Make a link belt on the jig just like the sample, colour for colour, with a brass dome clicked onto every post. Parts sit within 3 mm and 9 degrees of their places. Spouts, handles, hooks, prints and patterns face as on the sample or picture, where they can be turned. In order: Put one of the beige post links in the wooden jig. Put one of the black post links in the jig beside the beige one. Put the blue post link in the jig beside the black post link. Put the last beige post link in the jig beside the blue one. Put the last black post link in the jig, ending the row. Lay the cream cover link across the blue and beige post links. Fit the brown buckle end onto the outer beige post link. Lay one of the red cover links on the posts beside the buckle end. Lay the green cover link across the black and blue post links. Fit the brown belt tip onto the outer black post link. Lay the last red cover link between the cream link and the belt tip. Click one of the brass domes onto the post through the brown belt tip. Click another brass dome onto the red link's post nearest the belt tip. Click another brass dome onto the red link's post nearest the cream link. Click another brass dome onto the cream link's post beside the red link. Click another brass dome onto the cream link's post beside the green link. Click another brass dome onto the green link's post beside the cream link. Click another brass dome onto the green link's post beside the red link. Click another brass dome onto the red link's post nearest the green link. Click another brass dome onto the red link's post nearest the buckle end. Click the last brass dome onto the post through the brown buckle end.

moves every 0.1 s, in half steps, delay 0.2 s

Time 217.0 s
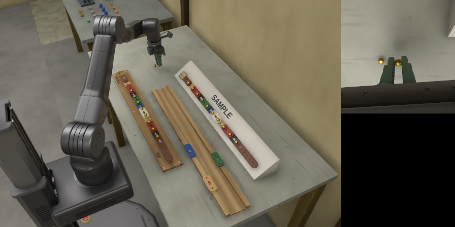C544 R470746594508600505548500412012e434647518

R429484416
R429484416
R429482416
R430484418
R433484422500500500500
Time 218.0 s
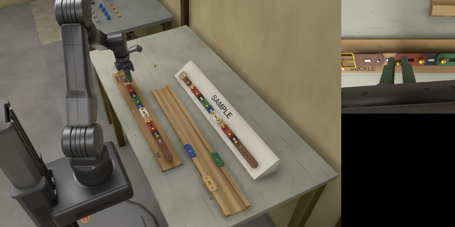C544 R436739555508600504548500412012e415615491

hold
hold
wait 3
R502500501
hold
R501500498
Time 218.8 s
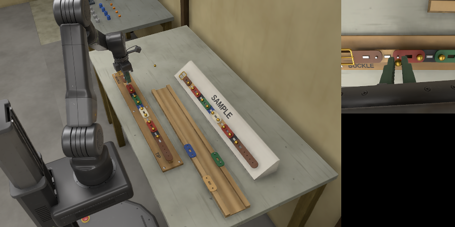C544 R436739554508600504548500412012e414614489

hold
hold
R501508498
R501518498
R501524498
R501524498
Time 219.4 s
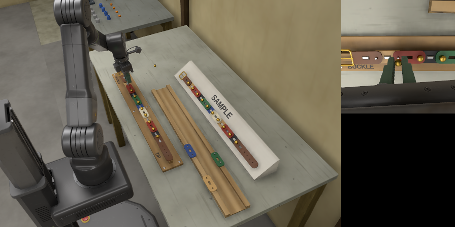C544 R436740554508600504548500412012e415614490

R501520498
R501514498
R501516498
R501516498
R501518498
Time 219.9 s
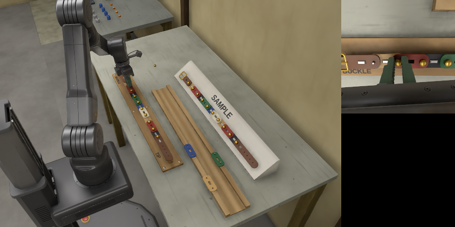C544 R436745554508600504548500412012e415617493

hold
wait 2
R501506498
R501500498500500500510
hold
hold
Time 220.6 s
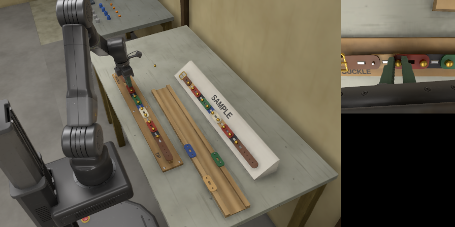C544 R436746554508600504548500412012e415617494

hold
hold
hold
R501496498
R501486498
R502474501
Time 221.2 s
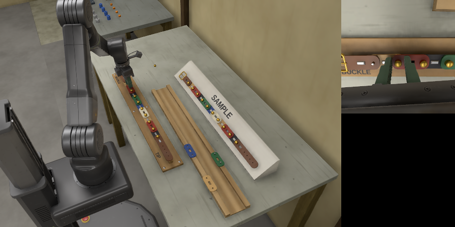C544 R436746554508600504548500412022e415617494

R507470509
R516474524499500502503
R528486547498500504500
R539500567
R549510579497500503500
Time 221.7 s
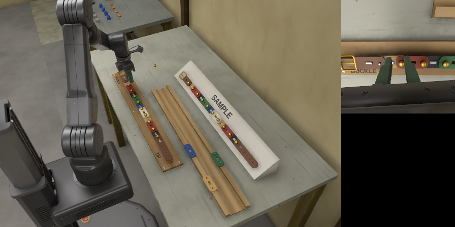C544 R438740558507600504548500413022e416616492

R552512583498500504500
R554514584498500504500
R551512585498500504500
R551512585498500504500
R551512585
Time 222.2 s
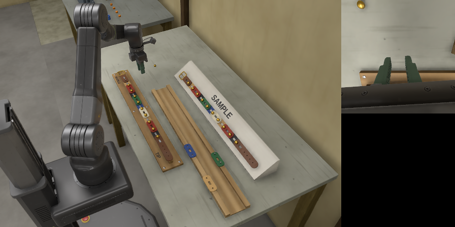C544 R452743580504600501548499413025e423629506

R547512579501500503500
R542508570500500504500
R531504550
R517502531500500500500
R508500512
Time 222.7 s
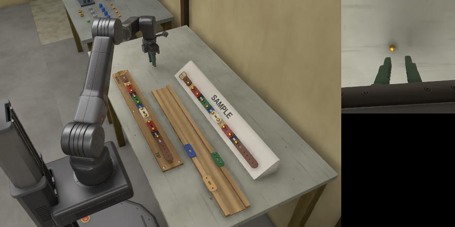C544 R464746601500600500548500412025e432650520

hold
hold
hold
hold
hold
R497496497
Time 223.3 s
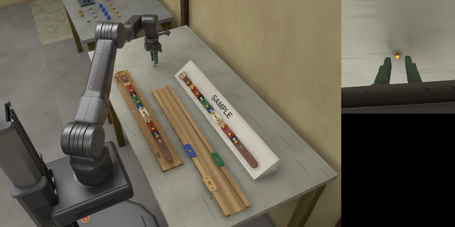C544 R466747604500600500548500412025e433656523

hold
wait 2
R498514499
R498528499
R499532497
R499526497
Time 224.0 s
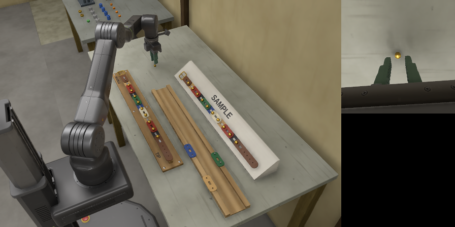C544 R466748604500600500548500412025e433657523

R499514497
R499504497
hold
R499498497500500500475
hold
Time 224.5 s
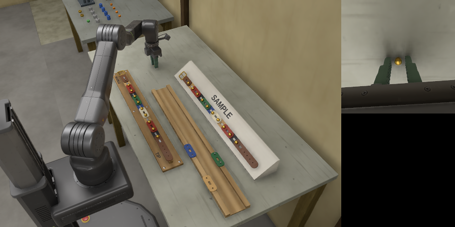C544 R466754604500600500548500412025e433659525

hold
hold
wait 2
R499492497
R499482497
R490474487500494500500
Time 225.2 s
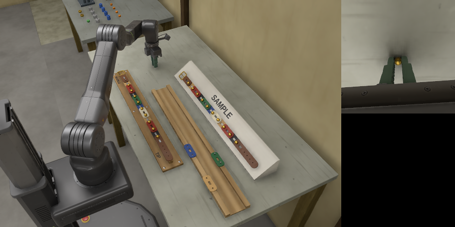C544 R465754604500600500548500412013e433660525

R475474472500484500500
R462474456500474500500
R450478444500466500500
R444480437500462500500
R443480435500460500500
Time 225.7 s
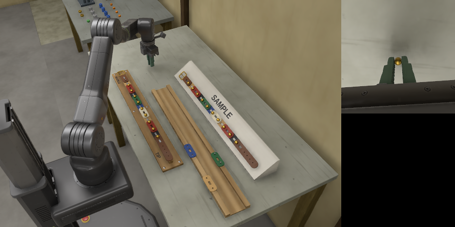C544 R460748598500600500560500420013e430650521

R445480435500460500500
R445482435500460500500
R444482437500460500500
R442480436497462501500
R444482437497462501500
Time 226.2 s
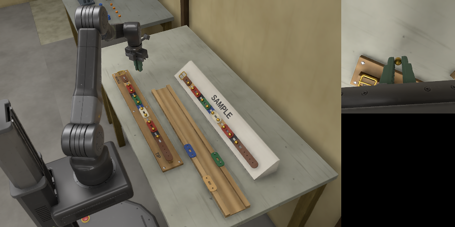C544 R445744581500600501585500448013e422633509

R448482439500462500500
R455484448500468500500
R468488463500478500500
R483494480500488500500
hold
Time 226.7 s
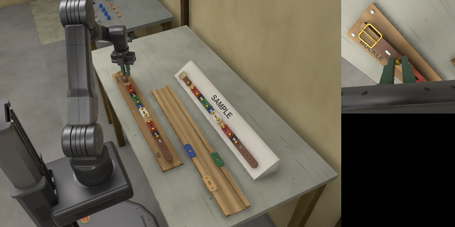C544 R431739566500600500598500478013e415621498

hold
R501500498
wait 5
R501508498
R502518496
R502524496
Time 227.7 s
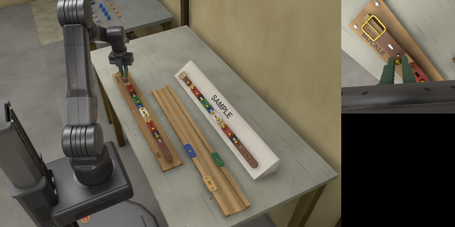C544 R430739565500600500598500481013e414619496

R501524498
R501520498
R499516497
R499516497
R501514498
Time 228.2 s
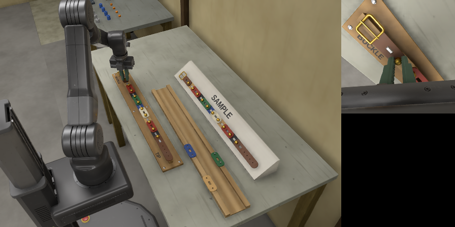C544 R430745565500600500598500481013e414622499

R501516498
hold
hold
hold
hold
